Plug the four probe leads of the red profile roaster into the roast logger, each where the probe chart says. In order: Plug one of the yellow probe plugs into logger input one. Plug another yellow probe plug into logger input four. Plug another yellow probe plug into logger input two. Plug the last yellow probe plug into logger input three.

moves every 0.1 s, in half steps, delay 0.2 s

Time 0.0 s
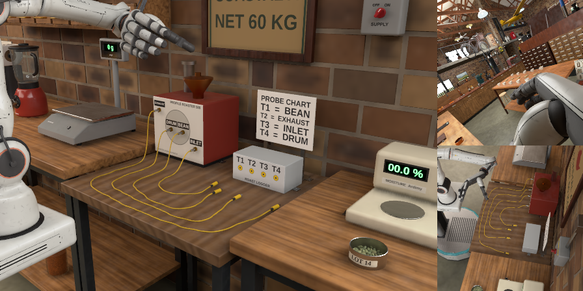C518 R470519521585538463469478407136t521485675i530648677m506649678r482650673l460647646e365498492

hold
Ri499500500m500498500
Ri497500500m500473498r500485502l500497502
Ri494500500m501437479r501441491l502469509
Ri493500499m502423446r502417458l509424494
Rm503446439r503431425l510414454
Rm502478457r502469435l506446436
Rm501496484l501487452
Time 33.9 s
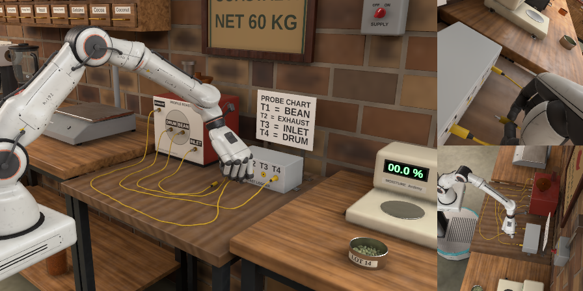C518 R510636577495598520571518432000t524554654i527579656m509564589r485561579l469559572e412522527

R526496523
R529498530500502500500
R525500527
R520498524
R516498519
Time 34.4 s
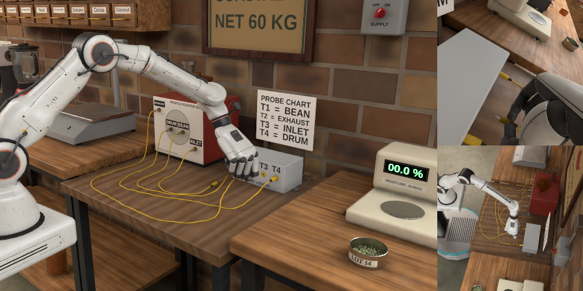C518 R516635582495598520570518431000t524554654i527579656m509564589r485561579l469559572e416527529

R512498515
R510498511
R508498510
R506498509501500498500
hold
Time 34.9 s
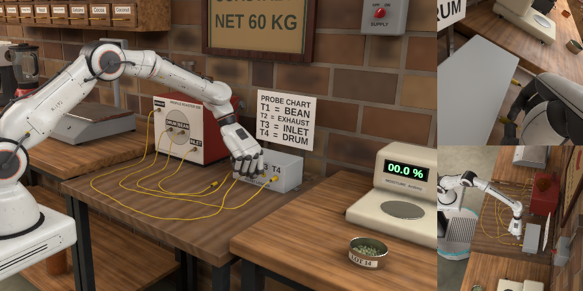C518 R520635587495598520570518431000t524554654i527579656m509564589r485561579l469559572e419533533

hold
hold
R502498504
R505498508500502500500
R505496510500506500500
R505496510500508500500
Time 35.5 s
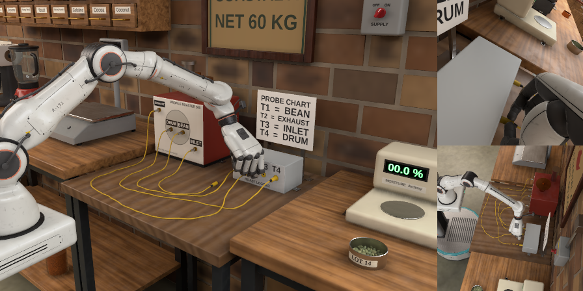C518 R521635588496598520570517431000t524554654i527579656m509564589r485561579l469559572e420534534

R507496511501508498500
R508496514501508498500
R508496514500508500500
R509496512500508500500
R509496512
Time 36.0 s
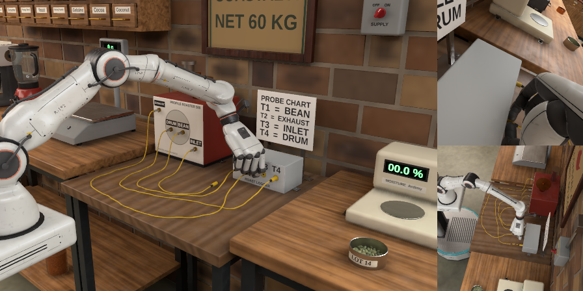C518 R522635590497598521565518426000t523555654i526579656m509564589r485561579l469559572e421538536

hold
hold
R505496508t504512494i502488493
R502496504t501500500i500499500
R501496503t500499500i500501500
R497496501t500498500i500501500
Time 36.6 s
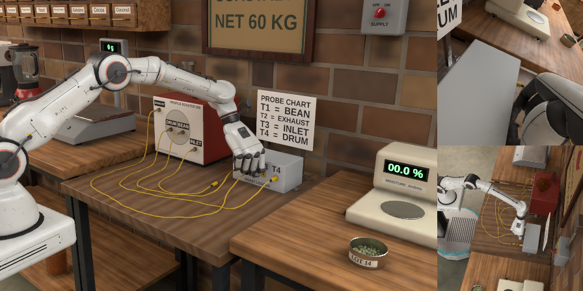C518 R523635590498598521562518424000t520555654i526579656m509564589r485561579l469559572e422540537

R495494497t500498500i500502500
R494488494t501497500i500502500
R489476491t501497500i500503499
R481466488
R462464486500496496500m500499503r500499502l500499502
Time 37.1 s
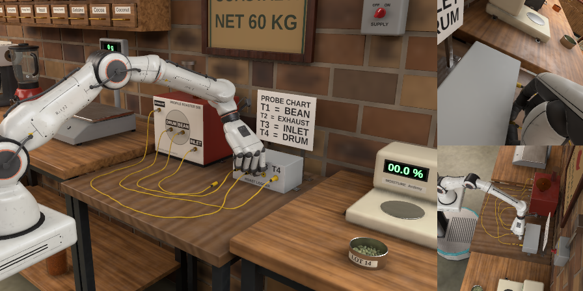C518 R523634591498598521563518424000t520552654i526583657m509564589r485561579l469559572e421538536

R441474482502490489500t502499500m500499508r500498506l501498505
R429486482503486483500t503499501m500497510r501498505l501496506
R427498485505484480500m500499510r501498508l501498507
R426506487507480478500m500500503r500500505l500500505
R421508486506480475500t501500500m500500503r499501505l500501504
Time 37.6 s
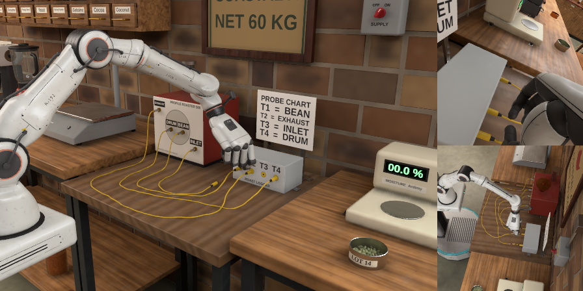C518 R511627587504597523569514429002t522549654i526585656m509562597r486559584l469557577e410522530

R420518485506480475500m500500503r499500503l501500502
R429530489507480478500r500500503l501500502
R452540494505486484500m500501503r500499502l501499502
R478540501r500499502
R494528501
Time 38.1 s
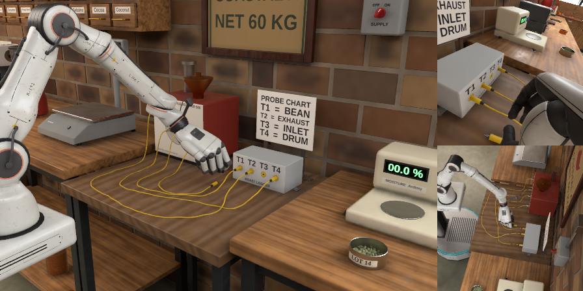C518 R492631584521593531583500444002t524549655i526585656m509561604r486558592l469556583e393509521

R500510500502500501500
R499500497
hold
hold
hold
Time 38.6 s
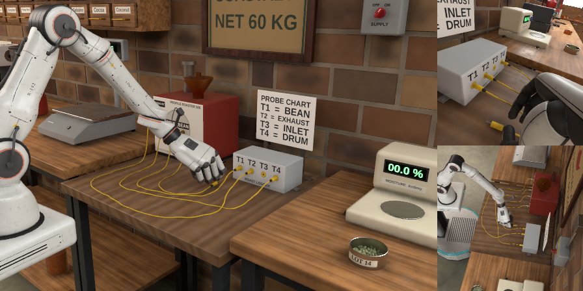C518 R490637585523591533584498446003t524549655i526585656m509562605r486557593l470555584e394510522

hold
R500498496
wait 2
R500500500497500501500
R506508506486500508500
R509518515476500516500
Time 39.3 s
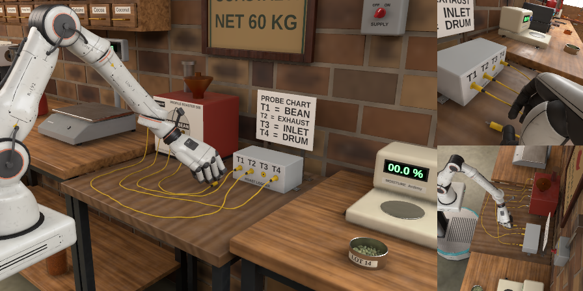C518 R490637584523592533584499446003t524549655i526585656m509562605r486557593l470555584e394510522

R512524519471502520500
R510526518472502518500
R505522510482500510500
R501518503493498503500
R498514496
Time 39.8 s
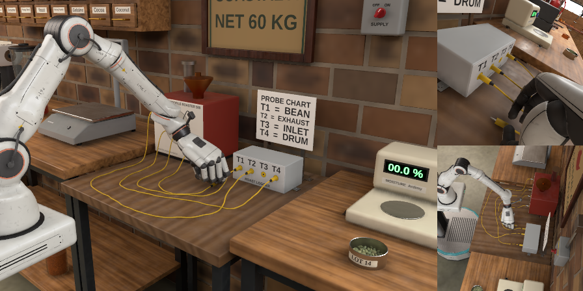C518 R492643587510599514584499446003t524549655i526585656m509562605r486557593l470555584e400518531

R499510497
hold
hold
hold
Rt500504500i500496500
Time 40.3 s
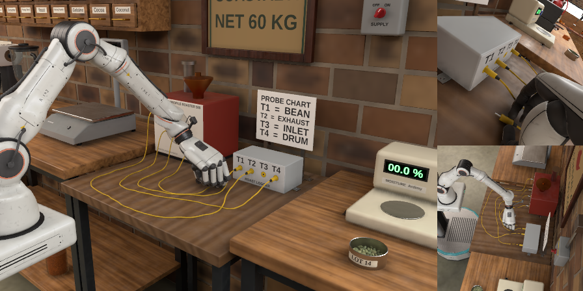C518 R492646588509599511584498446003t524549654i526585656m509562605r486557593l470555584e402520534

hold
Ri500496500
Rt500499500i499500500
Rt501507496i501492496m500500498r500500498l500500498
Rt502517492i503483491m500499495r500500496l501500496
Rt504523488i505478487r500500496l501501496
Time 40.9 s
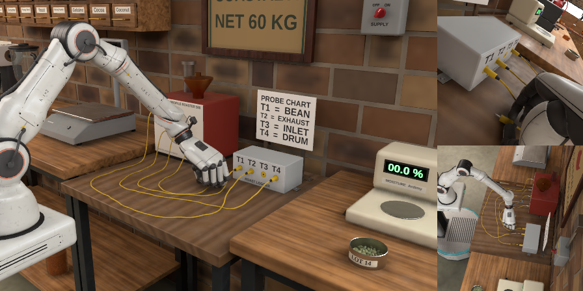C518 R492646588509599511584498446000t524552654i526582657m509562605r486557593l470555584e402520534

Rt504523488i505479487m500500495r500500496l501501496
Rm500500495r500500496l501501496
Rr500501496
R498492499i505478487m500500496r500501496l501501497
R498478499m500500496r500501496l500501497
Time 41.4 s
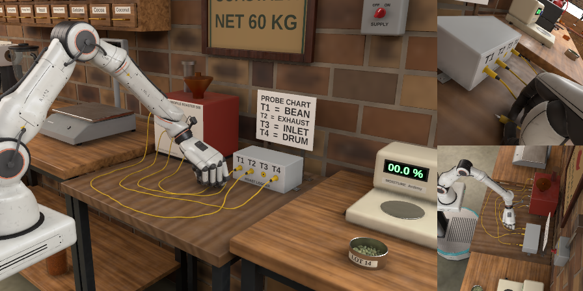C518 R492647588509599511584498446000t524555653i526580655m509561598r486557587l470556579e402520534

R502460497500502500500
R507442493501504503500t504523488m500501496r500501497l500501497
R527440479502508504500
R553450460503512507500r499502498l500501498
R573468444503514507500m500502498r499502498l500501499
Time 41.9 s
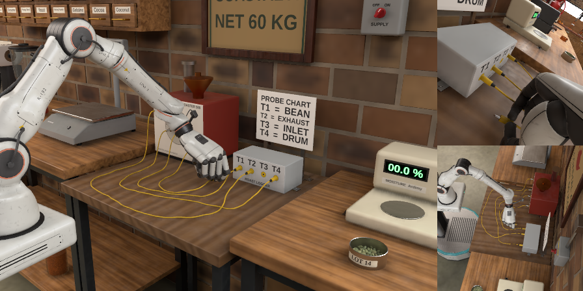C518 R492639587509599511583499445000t524555654i526579656m510562592r486558582l470558574e400517531

R583484439503516507500
R579496441503514507500
R573502447502512504500
R557508462502510501500
R535520482
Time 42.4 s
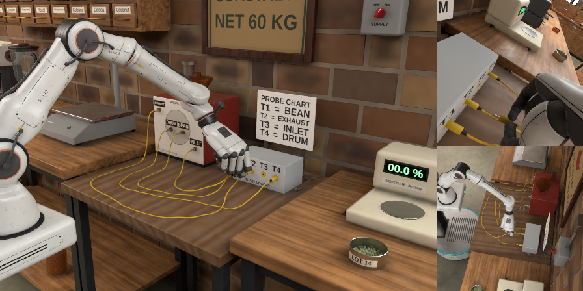C518 R511631573503599513576506435000t524555654i526580656m510564589r486560580l469559572e409519526

R518520494
R504510500
hold
hold
hold
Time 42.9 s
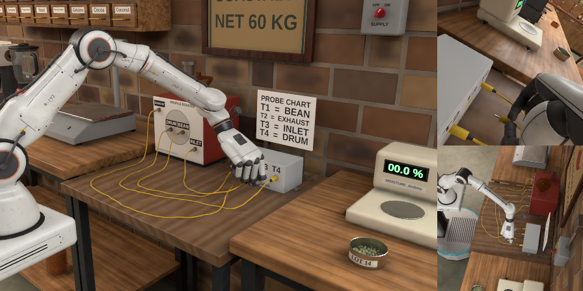C518 R521635568503599514573507432000t524555654i526580656m510564589r486560580l469559572e415524526

hold
hold
R497498501
hold
hold
hold
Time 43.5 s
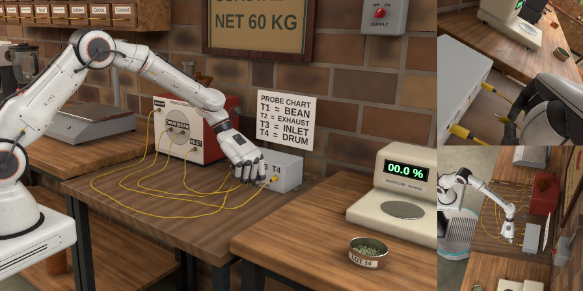C518 R520635569503599514573507432000t524555654i526580656m510564589r486560580l469559572e415524526

R510498511500502500500
R521498523
R526498530
R524498529
R520498524
R516498519
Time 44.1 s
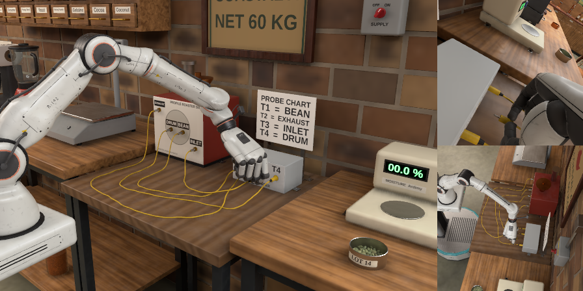C518 R524635573503599513572507431000t524555654i526580656m510564589r486560580l469559572e418528529

R512498515
R510498511
R508496510
R506496509
hold
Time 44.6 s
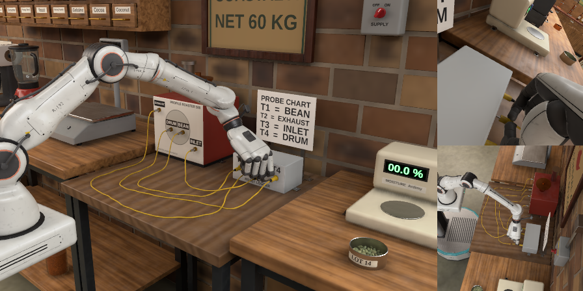C518 R529635578503599513572507431000t524555654i526580656m510564589r486560580l469559572e421534532

hold
R499498502
hold
hold
R501498506500502500500
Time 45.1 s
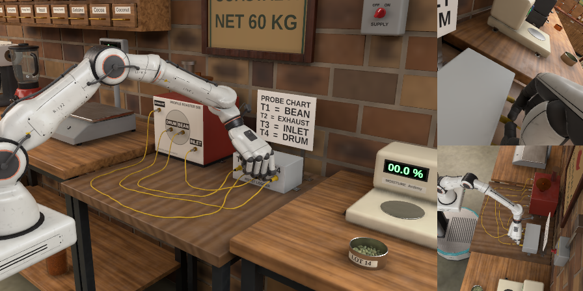C518 R530635579503599513572507431000t524555654i526580656m510564589r486560580l469559572e422535532

R504498509500504500500
R507498511500504500500
R507498511500506500500
R508496514500508500500
R507496516500508500500
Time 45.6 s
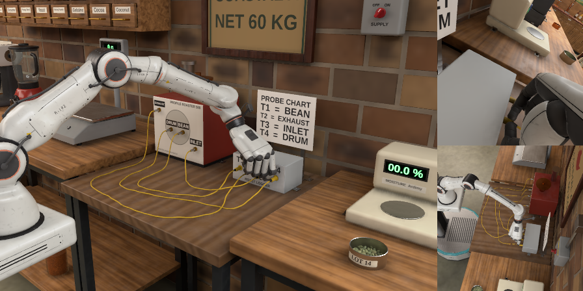C518 R531635581504599513570507429000t523555654i526580656m510564589r486560580l469559572e423537533

R508496517501508498500
R508496514500508500500
R508496514
hold
hold
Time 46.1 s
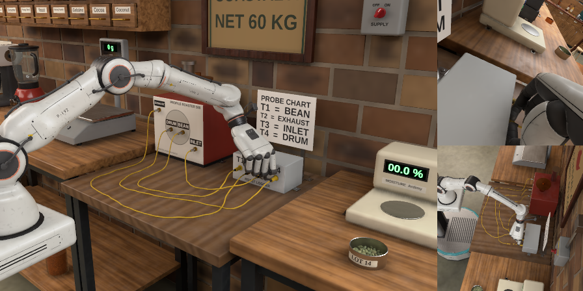C518 R532635582504599513563508423000t520556654i526580657m510564589r486560580l469559572e425542536

R504496509t504511494i502488493
R500496507t501500500i500499500
R500496504t500499500i500501500
R496496502t500498500i500501500
R494496499t500497500i500501499
R493488496t500497500i500502499
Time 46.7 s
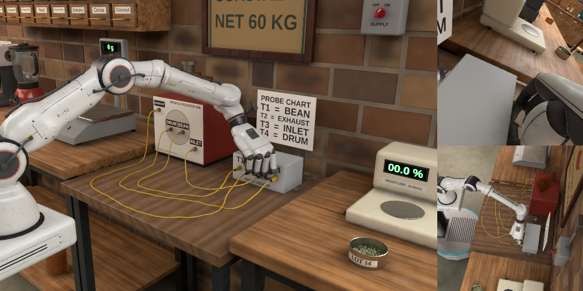C518 R532635583505599514564507423000t520555654i525582657m510564589r486560580l469559572e425542536

R489476491t502491500i499507499m500498506r500500504l501498504
R485462486501500498500t502486501i498514499m500497510r500498505l500498504
R477450476503496492500t503487501i499511500m499498512r500496506l501497508
R467444466505492489500i499505500m499500509r500498507l500499505
R459446460508490484500m499501506r500499506l501500505
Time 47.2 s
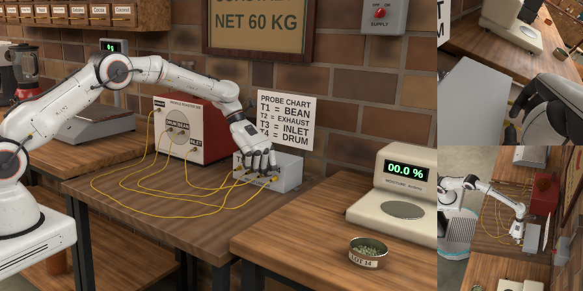C518 R530630581505599514564507423009t521546654i525591656m510562594r486560583l469558575e422538534

R456452456510488480500t501499500i500499500r500500506l501500502
R451454453511486479500m500500502r500500503l501500502
R450454452511484479500r500500503l500500502
R452458456510488485500l500500502
R461466464505494492500
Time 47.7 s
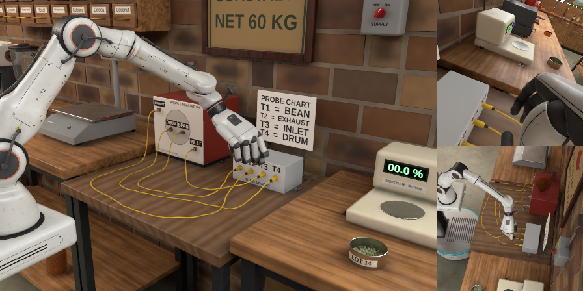C518 R521616571520595523573502431020t524538654i524596656m508562604r486557592l470556582e405514520

R474478477502498497500l501499501
hold
R498498496
hold
hold
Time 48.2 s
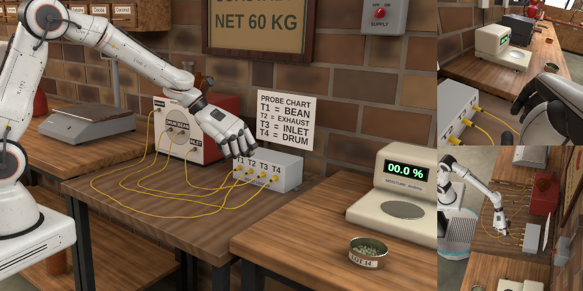C518 R513609564527592530577498436020t524538654i524596656m509562605r486557594l470556584e392505510

hold
hold
hold
hold
hold
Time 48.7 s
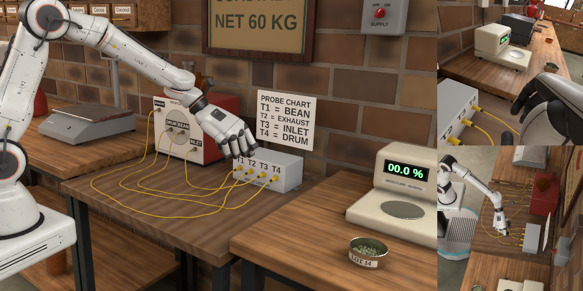C518 R513609564526592529577499436020t524538654i524596656m509562605r486557594l470555584e393505510

hold
hold
hold
hold
hold
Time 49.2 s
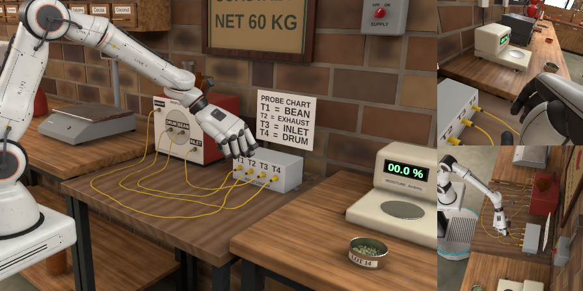C518 R513609564526592529577499436020t524538654i524596656m509562605r486557594l470555584e393505510

done
